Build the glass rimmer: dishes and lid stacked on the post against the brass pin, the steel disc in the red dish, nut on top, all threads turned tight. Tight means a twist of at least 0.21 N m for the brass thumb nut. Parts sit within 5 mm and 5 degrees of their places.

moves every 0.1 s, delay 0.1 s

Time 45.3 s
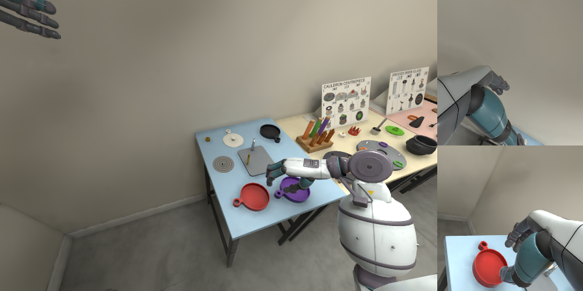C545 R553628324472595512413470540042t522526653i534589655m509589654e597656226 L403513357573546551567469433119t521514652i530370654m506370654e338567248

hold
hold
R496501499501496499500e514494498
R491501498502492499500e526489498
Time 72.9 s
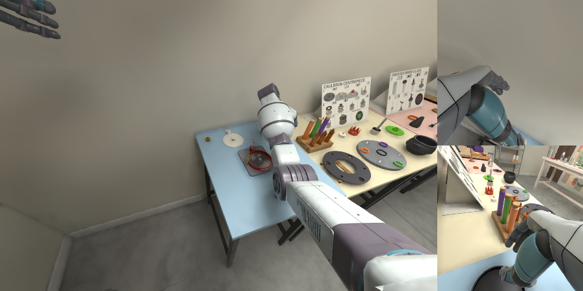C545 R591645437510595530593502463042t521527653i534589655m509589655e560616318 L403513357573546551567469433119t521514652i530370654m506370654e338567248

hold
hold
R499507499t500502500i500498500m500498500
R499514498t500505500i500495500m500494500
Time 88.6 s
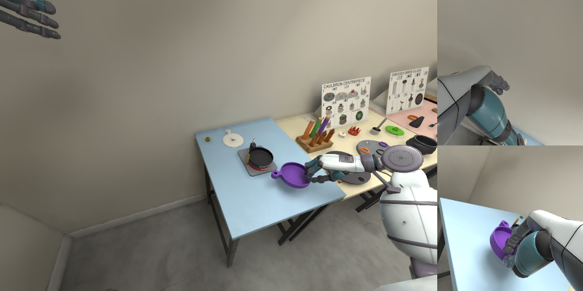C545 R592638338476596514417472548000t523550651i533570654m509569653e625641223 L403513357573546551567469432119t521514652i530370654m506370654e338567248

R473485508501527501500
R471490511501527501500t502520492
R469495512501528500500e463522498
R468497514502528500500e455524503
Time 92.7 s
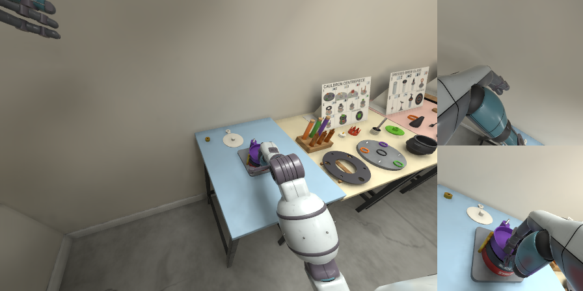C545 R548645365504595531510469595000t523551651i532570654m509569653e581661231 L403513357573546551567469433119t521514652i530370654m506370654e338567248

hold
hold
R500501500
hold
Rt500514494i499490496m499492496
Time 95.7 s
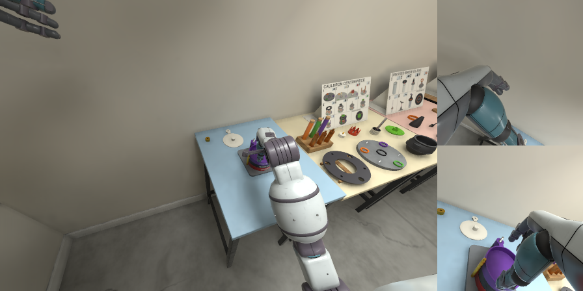C545 R544631371504595532512468594063t521503655i527617656m507556614e576659247 L403513357573546551567469432119t521514652i530370654m506370654e338567248

Rm501500492
hold
hold
hold
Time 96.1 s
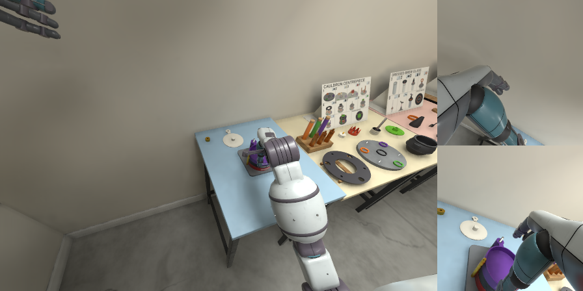C545 R544631371504595532512468594084t521487652i522627654m509554593e576659247 L403513357573546551567469432119t521514652i530370654m506370654e338567248

hold
R497500507499497499500t500506501i499498500
R494500514498492499500t500509501i499495501
R492500521498486497500t500511501i500493501
R490501526497482496500t500510500i500494499
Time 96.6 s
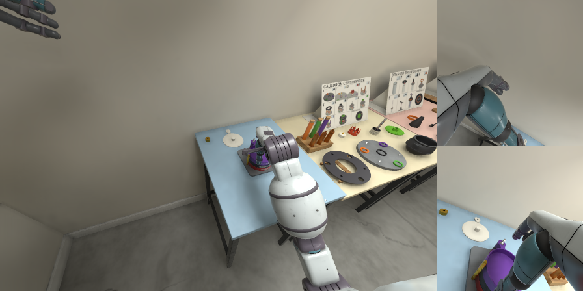C545 R542631375503595530503469595072t521494653i521619656m509554593e580657253 L403513357573546551567469433119t521514652i530370654m506370654e338567249

R489500528497478496500t500510500i500495498
R489500527497475495500t500510500
R489500525498474495500t500511500i500495499
R490500524498474495500t500511500i500493500
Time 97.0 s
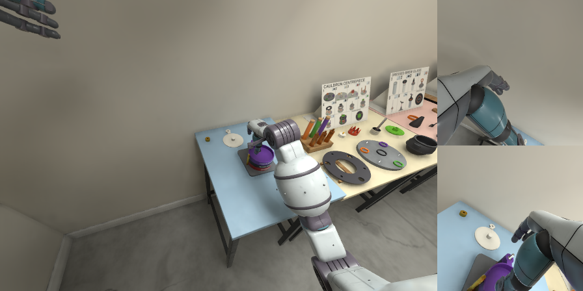C545 R537631386502596528474474593057t521505653i521612655m509554593e588651264 L403513357573546551567469433119t521514652i530370654m506370654e338567248

R491499523499474495500t500511500i500491500
R491499523500474495500t500510500i500490500
R491500522500474495500t500502500i500489500
R491500522501475495500t500501500i500495500
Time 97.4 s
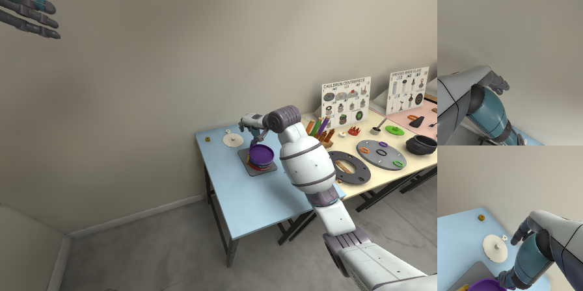C545 R532631397501596527434481573036t521520653i521600654m509554593e600638281 L403513357573546551567469433119t521514652i530370654m506370654e338567248

R491501521502475495500t500502500i500495500
R491501521502474495500e499480528
R491502521503474495500i500496500
R490504522503474495500t501511499i502488499m500500497
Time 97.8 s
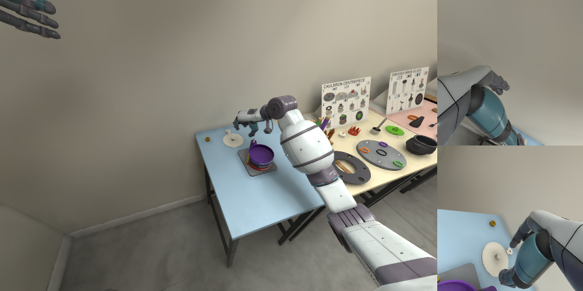C545 R529631405500596529413485547032t521521653i521594654m509554593e601630290 L403513357572546551567469433119t521514652i530370654m506370654e338567248

R491508522504475495500t500500499i500499500m500501500
R492511521504475496500t500498500i500503500m500500501
R492517519505475496500
R493520519506475496500
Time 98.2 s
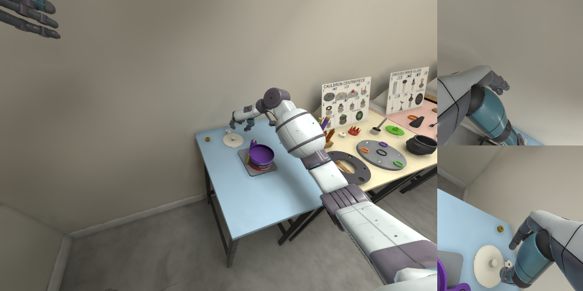C545 R525634414495594534401491509028t522524653i522591654m509555592e597622302 L403513357572546551567469433119t521514652i530370654m506370654e338567248

R494525516505477497500
R495526514504480498500
R496524510503487499500
R498518507502494499500
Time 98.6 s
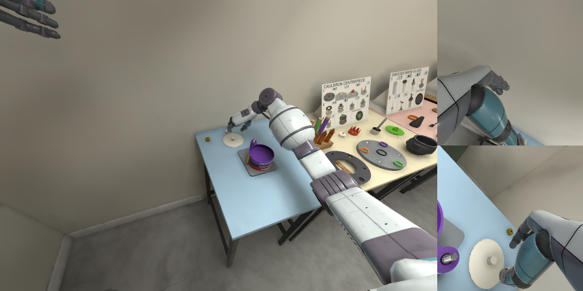C545 R521646422485591538404496471031t521523653i522593654m509554593e589616311 L403513357572546551567469433119t521514652i530370654m506370654e338567248

R499510503
hold
hold
hold
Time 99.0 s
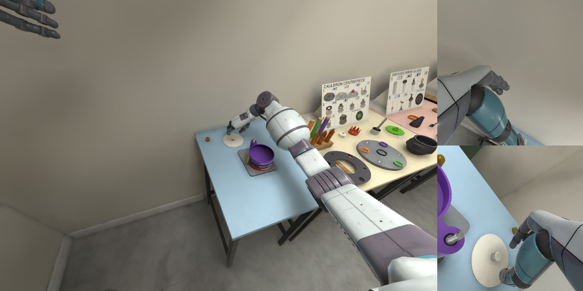C545 R520649424484591539405497468031t521523653i522593654m509554593e587616311 L403513357573546551567469433119t521514652i530370654m506370654e338567248

R498507500501500500500t500502500i500499500
R496513499t500506500i500496500
R496517499501500500500
R498515500t500504500i500496500
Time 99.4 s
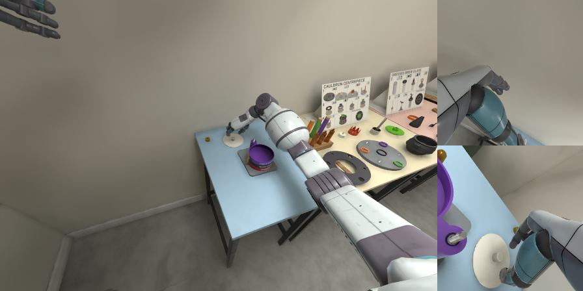C545 R519652424484591539405497468028t522525653i522591654m509554593e587617310 L403513357573546551567469433119t521514652i530370654m506370654e338567248

R499515500t500504500i500496500
R500513500
R500508499t500501500
Rt500510498i501490498m500500497
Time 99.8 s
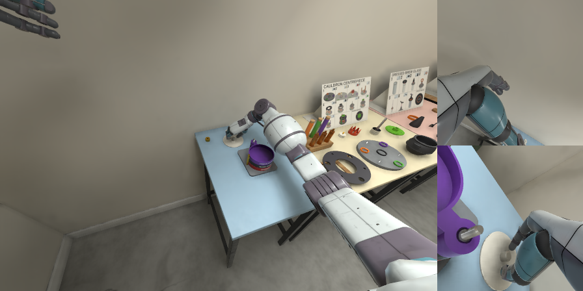C545 R519659424484590540405497468020t522530653i522587654m509554593e586619309 L403513357573546551567469433119t521514652i530370654m506370654e338567248

Rt500501500i500499500m499500500
Rt501506499i501495499m500500499
Rt500497501i500503501m500500502
R500500500500499500500t500501501i500499501
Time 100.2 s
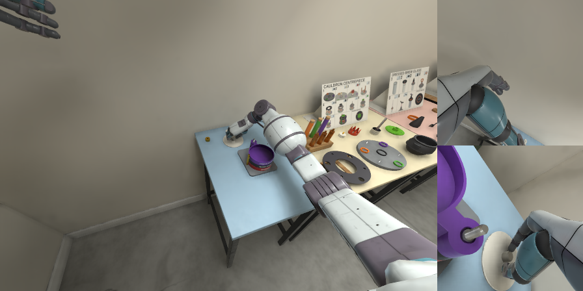C545 R519659424484590540405498469013t522535652i523582654m508554592e586620309 L403513357573546551567469432119t521514652i530370654m506370654e338567248

Rt500502501
Rt500504500i500497500
Rt500505500i500495500
Rt500505500
